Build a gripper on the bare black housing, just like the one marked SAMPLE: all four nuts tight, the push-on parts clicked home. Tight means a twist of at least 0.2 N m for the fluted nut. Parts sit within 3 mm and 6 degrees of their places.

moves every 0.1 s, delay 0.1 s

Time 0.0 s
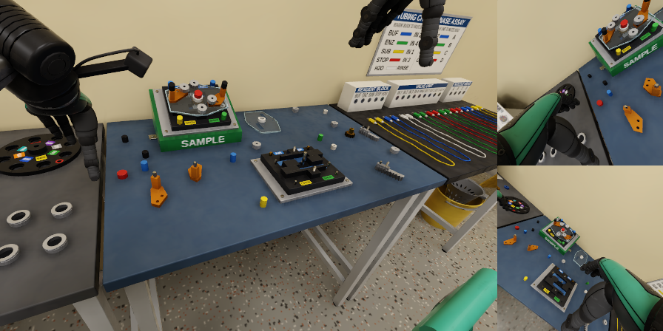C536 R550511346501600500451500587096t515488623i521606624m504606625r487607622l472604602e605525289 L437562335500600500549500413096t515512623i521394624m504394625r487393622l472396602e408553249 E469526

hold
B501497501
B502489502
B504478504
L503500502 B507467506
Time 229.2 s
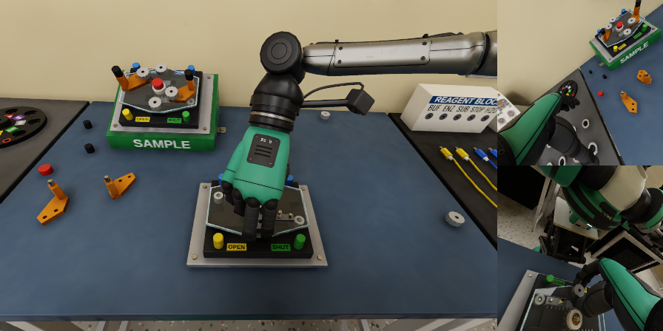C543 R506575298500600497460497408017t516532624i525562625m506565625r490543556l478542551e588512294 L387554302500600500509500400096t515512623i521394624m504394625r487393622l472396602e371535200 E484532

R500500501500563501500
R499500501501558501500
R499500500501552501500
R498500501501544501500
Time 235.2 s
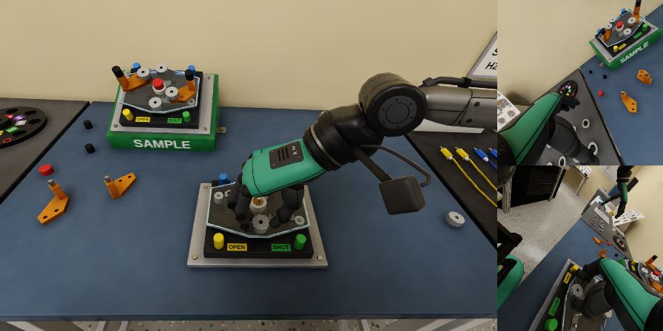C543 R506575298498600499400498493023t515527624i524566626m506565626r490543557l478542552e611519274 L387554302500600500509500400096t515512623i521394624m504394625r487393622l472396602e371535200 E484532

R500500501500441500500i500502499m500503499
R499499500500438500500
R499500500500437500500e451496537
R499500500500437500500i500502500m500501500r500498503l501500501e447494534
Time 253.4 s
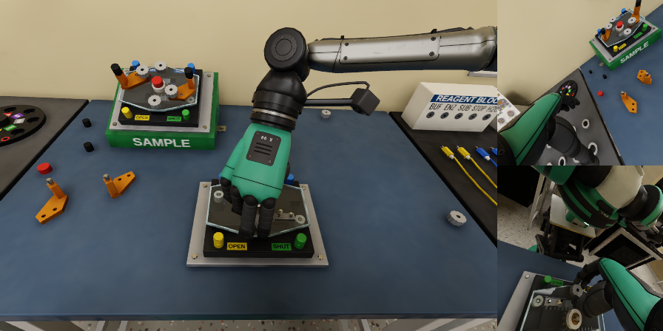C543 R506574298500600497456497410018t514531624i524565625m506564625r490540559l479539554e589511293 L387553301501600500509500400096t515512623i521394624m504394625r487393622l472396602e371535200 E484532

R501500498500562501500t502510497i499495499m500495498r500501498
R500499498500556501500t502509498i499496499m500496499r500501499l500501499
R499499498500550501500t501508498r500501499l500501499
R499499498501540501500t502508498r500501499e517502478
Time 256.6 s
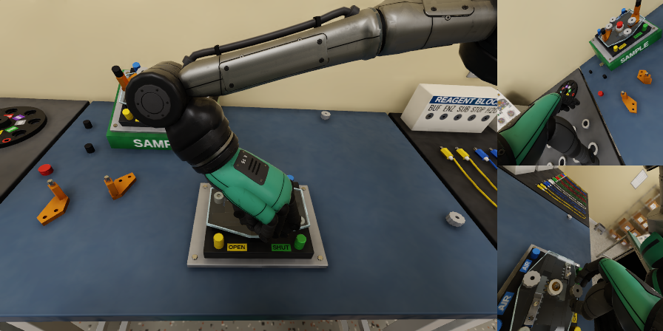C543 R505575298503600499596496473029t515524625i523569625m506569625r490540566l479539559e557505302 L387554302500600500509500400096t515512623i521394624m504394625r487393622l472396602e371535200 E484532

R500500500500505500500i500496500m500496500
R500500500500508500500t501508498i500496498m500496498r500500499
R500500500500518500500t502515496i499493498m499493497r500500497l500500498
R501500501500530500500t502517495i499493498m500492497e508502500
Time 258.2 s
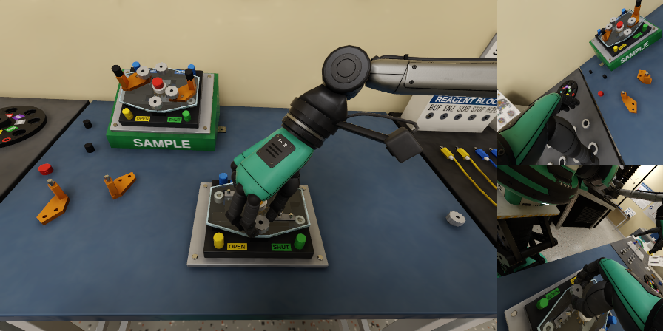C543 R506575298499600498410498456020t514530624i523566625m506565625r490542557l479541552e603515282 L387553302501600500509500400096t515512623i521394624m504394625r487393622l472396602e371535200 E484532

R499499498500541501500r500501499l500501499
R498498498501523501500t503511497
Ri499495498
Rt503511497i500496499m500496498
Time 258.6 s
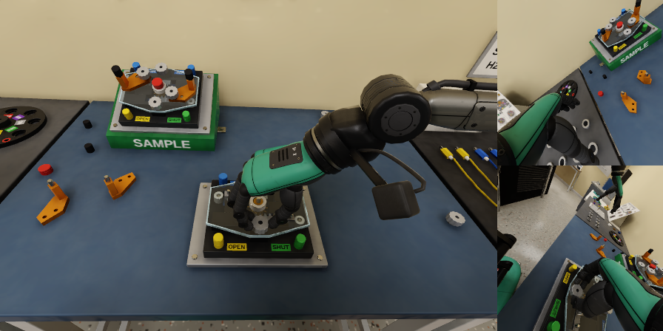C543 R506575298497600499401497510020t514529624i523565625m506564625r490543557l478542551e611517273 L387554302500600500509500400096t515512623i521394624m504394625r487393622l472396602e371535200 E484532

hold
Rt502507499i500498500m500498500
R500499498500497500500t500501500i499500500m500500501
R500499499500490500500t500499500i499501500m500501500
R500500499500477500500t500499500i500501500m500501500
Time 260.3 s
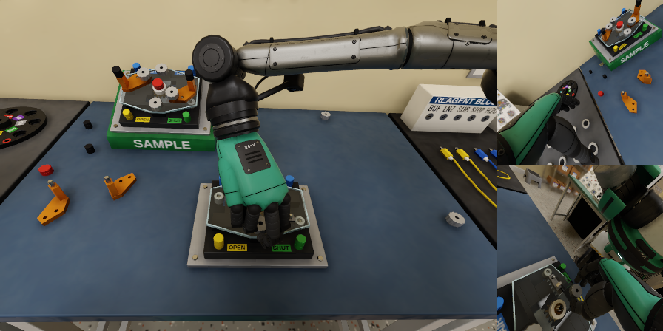C543 R505575298501600497554497416029t515524624i523569625m507569625r490541563l478540557e567512302 L387554302500600500509500400096t515512623i521394624m504394625r487393622l472396602e371535200 E484532

R500499500501444499500r500500502l500500502e475476495
R500499500501466499500l501500501
R501500500501487500500l501500501e495489496
R501499501501498500500
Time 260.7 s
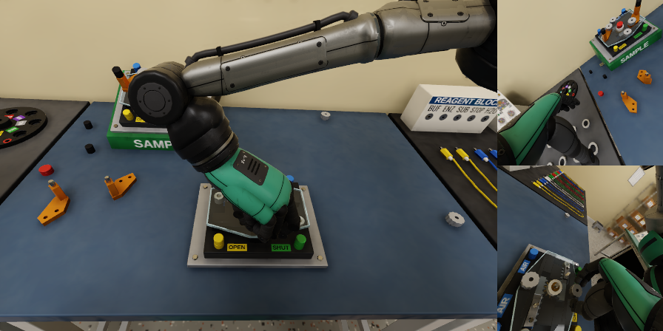C543 R505575298503600498596496473029t515524624i523569625m507569625r490541566l478540559e558506302 L387554302500600500509500400096t515512623i521394624m504394625r487393622l472396602e371535200 E484532

Rl500499501
hold
Rt500504500i500496500m500496500
R500500500500501500500t500505500i500495500m500495500
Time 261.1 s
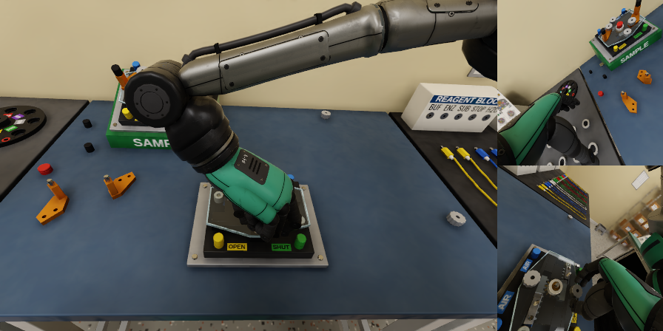C543 R505575298503600499597497474029t515524624i523569625m507569625r490541566l478539560e557504301 L387553302500600500509500400096t515512623i521394624m504394625r487393622l472396602e371535200 E484532

R500500500500503500500t501503500i500499500m500499500
R500500500500505500500t501514496i499494498m499494497r500500498l501501498
R500500500500510500500t502522493i499489497m499490496r500500497
R501500500500520500500t503524492i499488497m499489496l501500497
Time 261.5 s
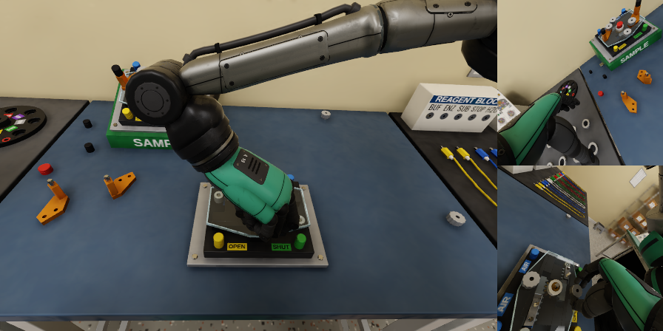C543 R505575298503600499596497471021t515529624i523566625m506565625r490541565l479539559e557504301 L387553302500600500509500400096t515512623i521394624m504394625r487393622l472396602e371535200 E484532

R501499500500532500500t503523492i499488496r500500497l501500497e510505501
R501499500500547500500t503522493i498489497r500500497e517503499
R501499500500557500500t503519494i498491497m500493497r500500497l500500498
R501500500500562501500t503516495i498493498m500494498r500500497l500500498e538506494
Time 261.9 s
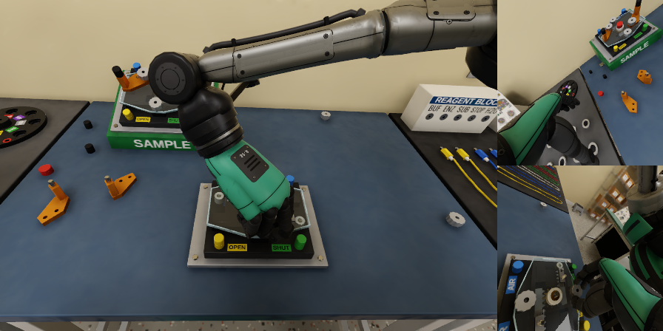C543 R505575298503600498575496434018t514530624i524564625m506563624r490540562l479539556e561506302 L387554302500600500509500400096t515512623i521394624m504394625r487393622l472396602e371535200 E484532

R501500500500563501500t503512496i499494498m500496499l500500498
R502499500500564500500t502510497i499496498m500497499r500501497l500501498
R502499500499564500500t502509498i499496499l500501498
R502500499500563501500e560518473
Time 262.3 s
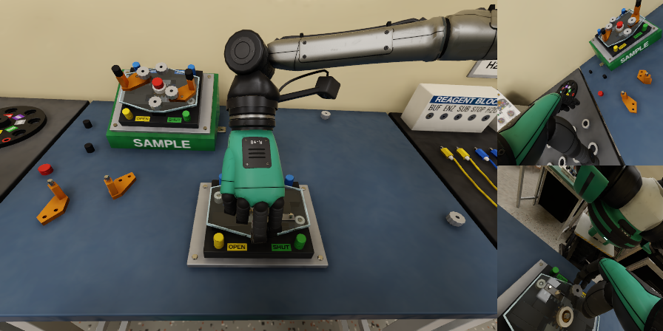C543 R506575298501600497496497400019t514530624i524564625m506564625r490541559l479540553e578509298 L387554302501600500509500400096t515512623i521394624m504394625r487393622l472396602e371535200 E484532

R501500499500563501500t503512497i499493499m500495499r500501499l500501499
R501500499500563501500l500501499
R501500499500561501500t503511497i499494498r499501499e544508460
R500499498501555501500t502509498m501496499r499501499
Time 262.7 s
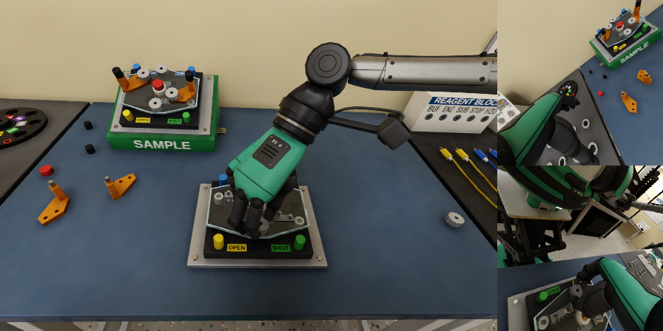C543 R506576299499600497420498440019t514530624i524565625m506564625r490542557l478541551e600516286 L387554302500600500509500400096t515512623i521394624m504394625r487393622l472396602e371535200 E484532

R499499498501550501500t502507499i499496499m501497499
R499499498500537501500
R499499499500519501500t502507498m500498499
R499499499t503506498i499497499
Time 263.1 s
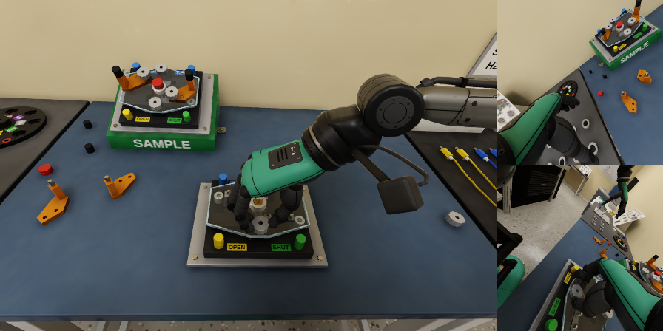C543 R506575298497600499400497505020t514529624i524564625m507564625r490543556l478542551e611518274 L387554302501600500509500400096t515512623i521394624m504394625r487393622l472396602e371535200 E484532

Rt503504498i499498499m500499499r500500501l501500501
R499499499501500500500t503505499r500500502l501499502
Rt503509498i500497499m500498499
Rt503515497i499495499m500496499
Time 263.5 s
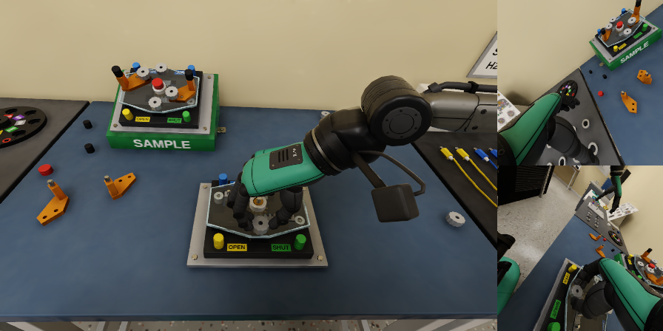C543 R505575298497600499401497510021t515528624i523564625m507564625r490542557l479541552e611518273 L387554302500600500509500400096t515512623i521394624m504394625r487393622l472396602e371535200 E484532

Rt503521494i499492498m499493498r500500499l500500499
R500499499500499500500t502510498i499496499m500496499r500500499l500500499
R499500499500497500500t500499500i500500499m500501500r500500499l500501500
R500500500500488500500t500498500i500501500r500500501l500500501
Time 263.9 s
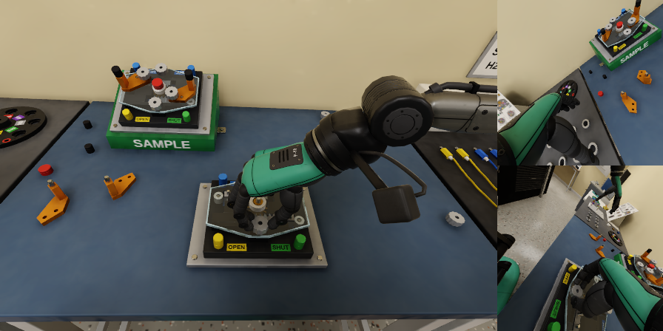C543 R505575298497600499400497509019t514529624i523564625m506564625r490542557l478541552e611518273 L387554302500600500509500400096t515512623i521394624m504394625r487393622l472396602e371535200 E484532

R501501500500474499500t500498500i500502500m500502500
R501501501500460499500t500498500i500503501m500503500
R500501501500448500500t500497500i500502500
R499501501500441501500
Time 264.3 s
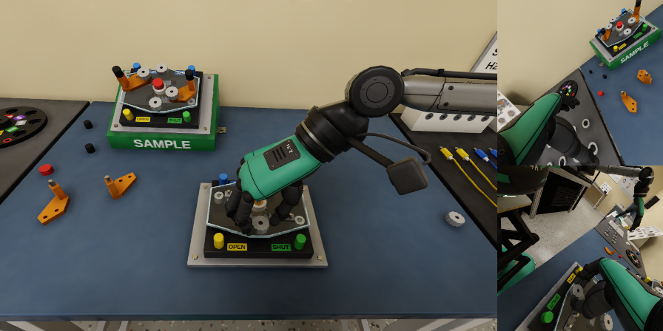C543 R506575298498600498405498468025t514526624i523567625m506567625r490542558l478541553e607517278 L387554302500600500509500400096t515512623i521394624m504394625r487393622l472396602e371535200 E484532

R499500501500438501500i500501500m500501500r500500502l501499502e455495539
R499500500500437500500m500501500r500498503l501498503
R499499500500437499500i500502500m500501500r500498504l501499503e444493533
R499500500500437499500t501500500m500501500r500498504l501499503
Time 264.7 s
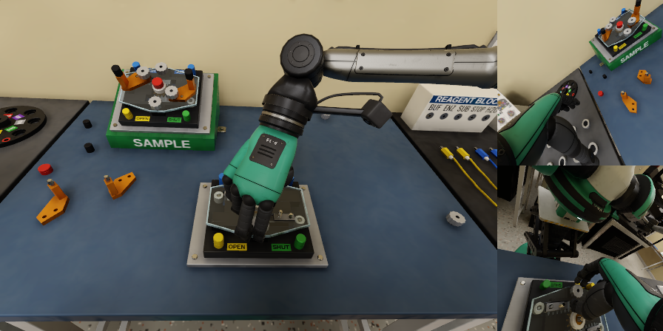C543 R506575298499600497463497407029t514524624i523568625m506568625r490541561l479539555e591515293 L387554302500600500509500400096t515512623i521394624m504394625r487393622l472396602e371535200 E484532

R499500500501437500500l500500502e446490520
R499501500501437499500r500500502l500500502e449490514
R500499500501437499500r500500502e455490509
R500499500501437499500l500500502e464491504
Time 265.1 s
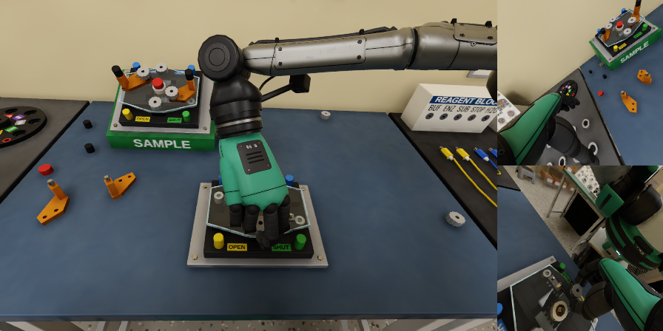C543 R505576298501600497549497413030t515524624i523569625m506569625r490540564l479539558e570513302 L387554302500600500509500400096t515512623i521394624m504394625r487393622l472396602e371535200 E484532

R500500500502436499500r500500501e469482499
R500499500502448499500e477475494
R501499500501471499500
hold
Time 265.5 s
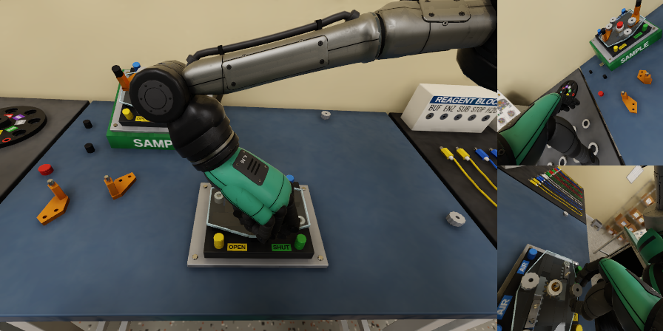C543 R505575298503600499596497472030t515524624i523569625m506569625r490540566l478539560e558506302 L387554302500600500509500400096t515512623i521394624m504394625r487393622l472396602e371535200 E484532

hold
R500499502501500500500
R500499501t500505500i500496500m500495500
R500499500501501500500
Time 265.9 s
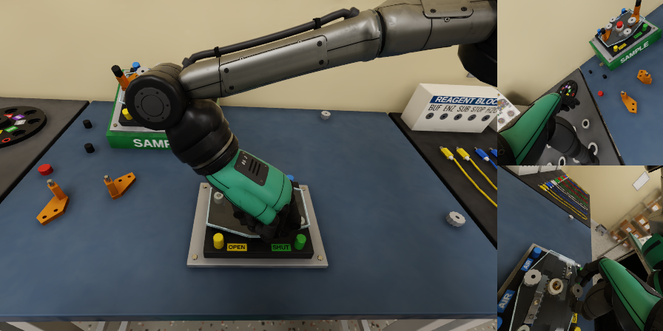C543 R505575298503600499597497476029t515524624i523569625m506569625r490540566l478539560e557505302 L387554302500600500509500400096t515512623i521394624m504394625r487393622l472396602e371535200 E484532

R500500499500504500500i500496500
R500500500500506500500t500504499i500499500
R500500500500513500500t501516495i499493498m500493497r500501498l501501498
R501500500500526500500t503526490i499488496m499488494r500500497e507502500
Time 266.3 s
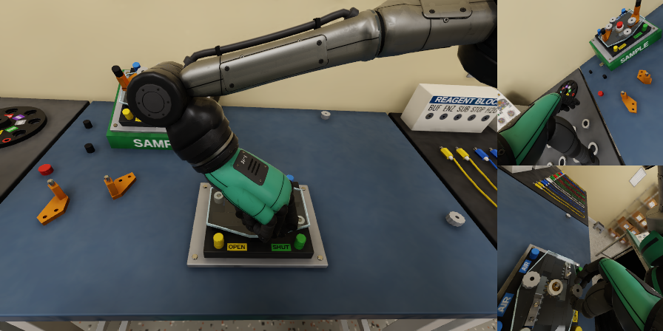C543 R505575298503600499595497470022t515529624i523566625m506566625r490540566l478539560e557505302 L387554302500600500509500400096t515512623i521394624m504394625r487393622l472396602e371535200 E484532

R501500500500541500500t503524491r500500497l501500497e512501499
R501499500500553500500m499488496r500500497l500500497
R502499500500560500500t504522492i498489497m500490497r500500497e531504496
R502500500499563501500t504521493m500491497r500500497l500500498
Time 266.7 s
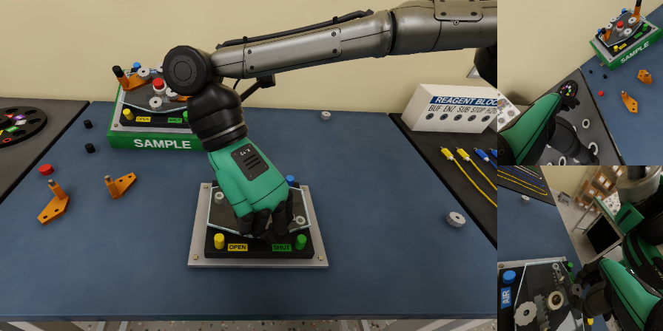C543 R505576298503600498561497421018t514531624i524565625m505563624r490540562l479540556e562506302 L387554302501600500509500400096t515512623i521394624m504394625r487393622l472396602e371535200 E484532

R502499500500563501500t504518494i498491497m500493497r500500497l501501498
R502500500500563500500t503516495i498493498m500494498l501501498
R502500499499564500500t503513496i498494498m501496498r500501497l500501498
R502500499499564501500t503512497m501496499l500500498e559519471
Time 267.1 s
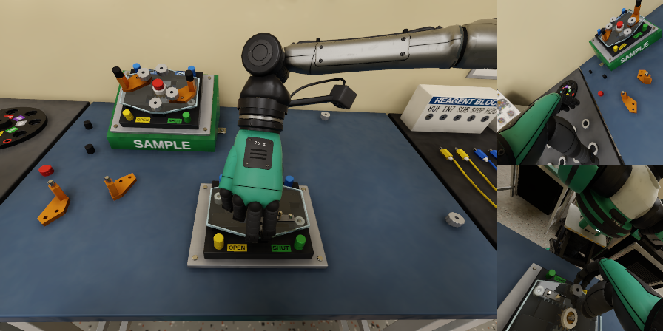C543 R505576299501600497477498403018t515530624i524565625m505563624r490540559l479541553e580510297 L387554302501600500509500400096t515512623i521394624m504394625r487393622l472396602e371535200 E484532

R502500499500564501500l500501498
R502500498500564500500r500501499e550511460
R501499498500560501500m500495498l500501499
R500499498500552501500
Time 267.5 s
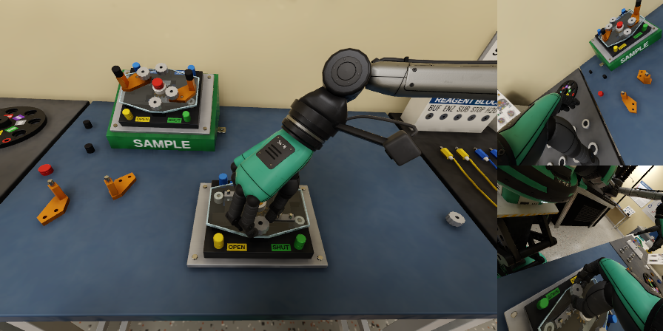C543 R506576299499600498410498457019t515530624i523565625m506564625r490541557l479542551e602515284 L387554302501600500509500400096t515512623i521394624m504394625r487393622l472396602e371535200 E484532

R499499498500546501500m500494498r499502499
R499499498500535501500t503513496
R499499498501518501500
R499499499
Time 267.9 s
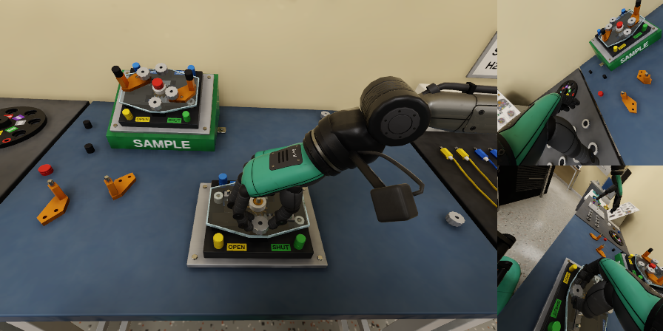C543 R506575298497600499401497513019t514530624i523564625m507564625r490543556l478542551e611518273 L387554302500600500509500400096t515512623i521394624m504394625r487393622l472396602e371535200 E484532

hold
hold
R499499500500495500500t503507499i500498500m500497499
R500500500500486500500t500501500i500501500m500501500e497504506
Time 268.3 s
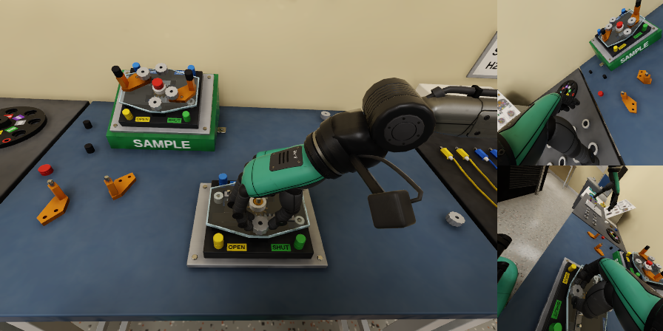C543 R505575298497600500401497513019t513529624i523564624m507564625r490543556l478542551e611519272 L387554302500600500509500400096t515512623i521394624m504394625r487393622l472396602e371535200 E484532

R500500500500471500500t500499500e493509514
R501501500500457500500t500499500i500502500m500502500
R500501501500447500500t499498500i500502500m500502500
R500500502500441500500t500498500i500502500m500502500
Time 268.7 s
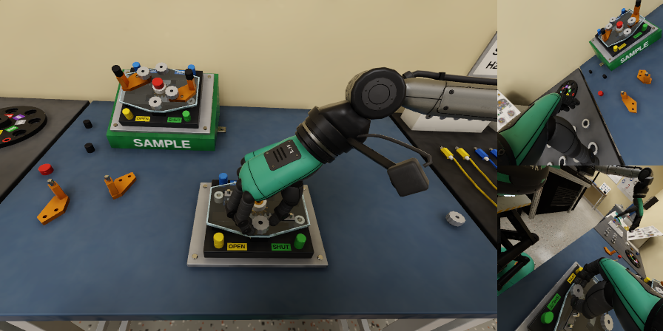C543 R506575298497600499405497468024t514528624i523566625m507566625r490543556l478542551e608520278 L387554302500600500509500400096t515512623i521394624m504394625r487393622l472396602e371535200 E484532

R499500501500438500500m500502500
R499499500500437500500t500498500r500499501l500500501
R499499499500452500500i500499500r500499502e458495527
R499500500500476499500t501499500i500500501m500501500r500497503l501497503
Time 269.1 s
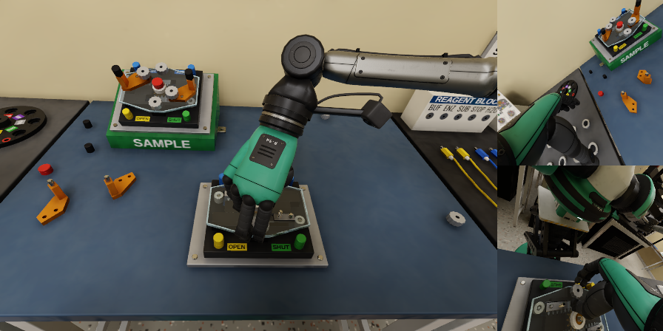C543 R505575298498600497462496408028t513525624i523568625m507569625r490542556l478542551e592520293 L387554302500600500509500400096t515512623i521394624m504394625r487393622l472396602e371535200 E484532

R501500500500493499500t501499500i500501501r500499505l500498503
Rr500499504l501497504
Rr500500503l501499505
Rt501500500r500500502l501500504
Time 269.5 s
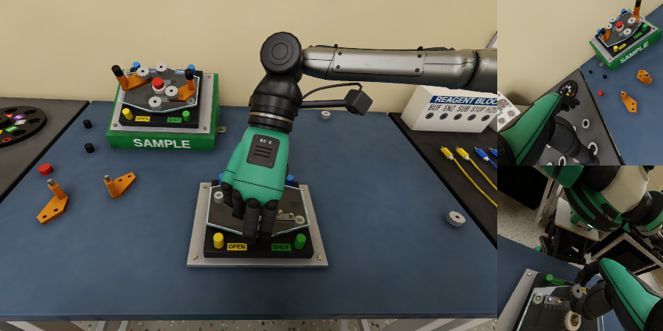C543 R506575298499600496473496404029t514524624i523569626m507569625r490540561l478539556e586518297 L387553302500600500509500400096t515512623i521394624m504394625r487393622l472396602e371535200 E484532

Rr500500502l500501503
Rt501504500i500496500m500496500r500500504
R500500500500502500500t500505500i500495500m500495500r500500503
R500500500500503500500t500501500i500498500m500499500
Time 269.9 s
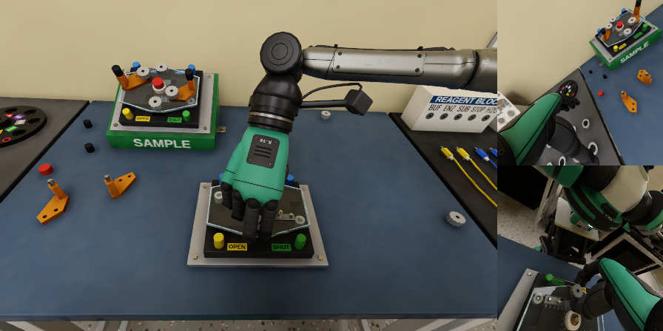C543 R506575298500600496473496404026t515526624i523567626m507567625r490540565l478539559e586518297 L387554302500600500509500400096t515512623i521394624m504394625r487393622l472396602e371535200 E484532

R500500500500506500500t501511497i500494498m499495498r500500499l501500499
R500500500500513500500t502519495i499490497m499492497r500500497l501500497
R501500500500532500500t502522493i499489496m499490496
R502500500500551499500t502522492i498489496r500500497l501500497e543502470
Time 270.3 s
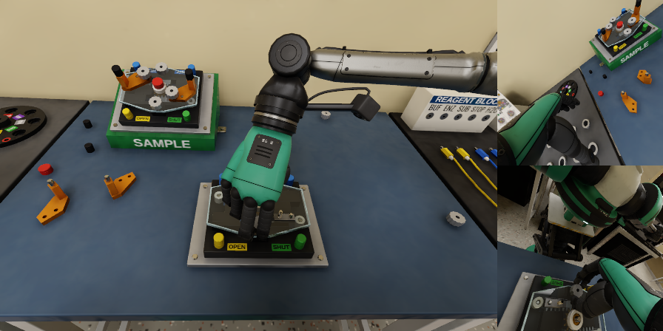C543 R505576298499600497459497409019t515530624i524564625m506564624r490540564l479539557e589519295 L387554302501600500509500400096t515512623i521394624m504394625r487393622l472396602e371535200 E484532

R502499499500561500500t503521493i498488496r500500497
R501499499501562500500t506517495i498490497m500491497l500500498
R499499499501557501500t508516496r500500497l500500498
R499499500500552501500t508514496i498492498m500491497l500500498e523504469
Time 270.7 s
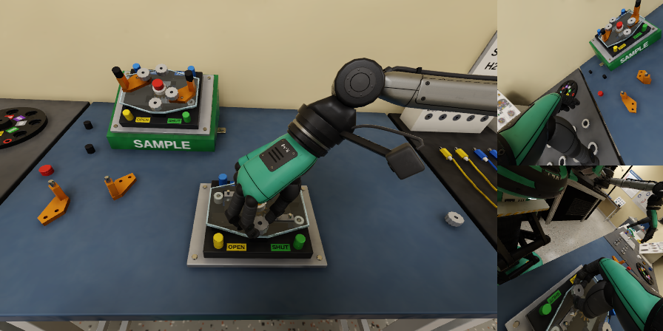C543 R506576298498600498405498469017t511531623i525562625m506565625r490540561l479540555e605521282 L387554302500600500509500400096t515512623i521394624m504394625r487393622l472396602e370535200 E484532

R499498501500539501500t509512497i498494499m500493498r500501497l500501498
R499498500500520501500t510510497i498495499m500495498l500501498
Rt509508498i498495498m500498499r500501498
R500500498500501500500t508506499i498496499m500499500r500501499l500501499
